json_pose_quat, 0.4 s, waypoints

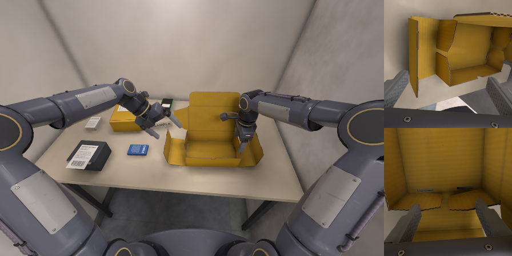R 492 -207 83, 1 0 -100, 100 1 1, 77. L 489 100 160, -1 -57 -82, -1 -82 57, 110. Base. Head 0 46. Camera 53 1 629, 69 0 -72, 0 -100 0
{"right": {"position": [0.492, -0.207, 0.083], "rotation": [0.001, 0.704, 0.711, 0.002], "gripper": 0.077}, "left": {"position": [0.489, 0.100, 0.160], "rotation": [0.300, 0.954, -0.007, -0.003], "gripper": 0.110}, "base": [0.000, 0.000, 0.000], "head": [-0.001, 0.804]}

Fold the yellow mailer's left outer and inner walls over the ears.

{"right": {"position": [0.488, -0.207, 0.071], "rotation": [-0.001, 0.704, 0.710, 0.001], "gripper": 0.078}, "left": {"position": [0.492, 0.108, 0.158], "rotation": [0.326, 0.945, -0.011, -0.003]}}
